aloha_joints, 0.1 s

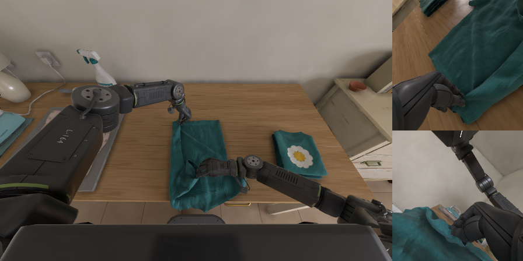R joints 15 48 -59 109 135 -35 -104, 309 -15 844, 0 72 -70, 1 70 72, 0, tips 12 36 104, 18 43 106, 3 40 106, -11 38 102, -23 40 92. L joints 82 11 -112 52 108 -59 -50, 584 80 832, -3 43 -90, -6 90 43, 0, tips 13 -35 106, 18 -46 107, 5 -46 107, -11 -38 103, -23 -40 92. Torso joints 743. Base. Head 0 54. Camera 127 -1 1403, 58 0 -81, 0 -100 0
[1.426, 0.199, -1.959, 0.908, 1.885, -1.024, -0.877, 0.00, 0.013, -0.035, 0.106, 0.018, -0.046, 0.107, 0.005, -0.046, 0.107, -0.011, -0.038, 0.103, -0.023, -0.040, 0.092, 0.267, 0.842, -1.037, 1.909, 2.365, -0.618, -1.824, 0.00, 0.012, 0.036, 0.104, 0.018, 0.043, 0.106, 0.003, 0.040, 0.106, -0.011, 0.038, 0.102, -0.023, 0.040, 0.092, 0.743, 0.000, 0.000, 0.000, -0.002, 0.950]

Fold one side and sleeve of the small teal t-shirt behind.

[1.423, 0.194, -1.959, 0.902, 1.885, -1.025, -0.878, 0.00, 0.018, -0.077, 0.081, 0.015, -0.021, 0.094, 0.004, -0.033, 0.100, -0.011, -0.038, 0.102, -0.024, -0.040, 0.092, 0.276, 0.848, -1.048, 1.913, 2.352, -0.609, -1.809, 0.00, 0.018, 0.070, 0.083, 0.016, 0.022, 0.095, 0.005, 0.028, 0.099, -0.011, 0.039, 0.102, -0.023, 0.041, 0.092, 0.743, 0.000, 0.000, 0.000, -0.002, 0.949]
